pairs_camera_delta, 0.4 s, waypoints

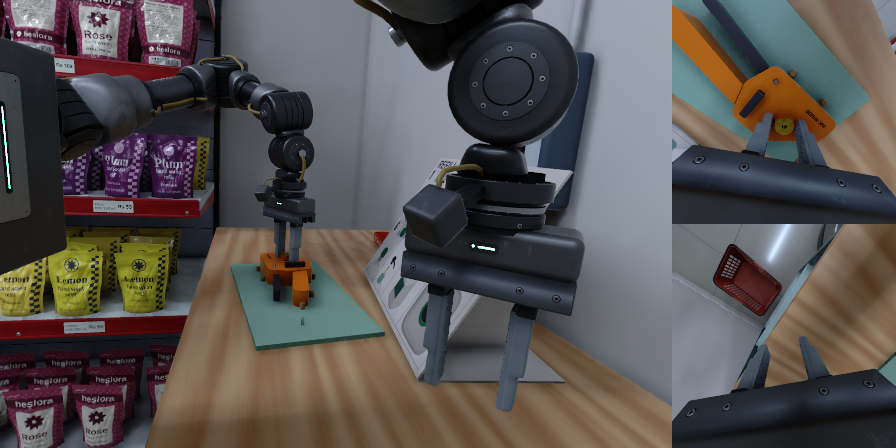R 102 116 301, -7 98 20, -86 -16 48, 42. L -103 61 829, -6 98 19, -74 -18 65, 33. Base. Camera 281, 7 -98 -19

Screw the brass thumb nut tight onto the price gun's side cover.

R: position x=+0 y=+0 z=+0 | L: position x=-1 y=+0 z=+0 rotation rx=+3.3 ry=-49.1 rz=-9.6
